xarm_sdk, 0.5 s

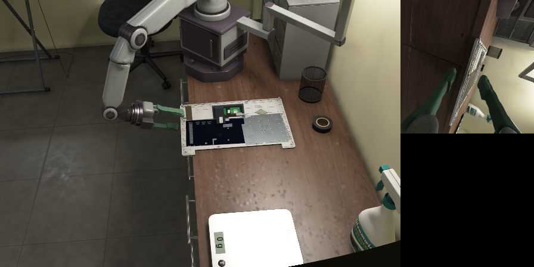R 320 112 13, -73 57 -37, -28 24 93, 47. Camera 955 824 938, -50 -48 -72, -66 75 -4
arm.set_servo_cartesian([319.5, 111.9, 12.7, 111.7, -0.7, -128.4])
arm.set_gripper_position(398)

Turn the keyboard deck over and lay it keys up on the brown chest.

arm.set_servo_cartesian([300.2, 132.6, 8.0, 106.2, -0.5, -125.3])
arm.set_gripper_position(355)
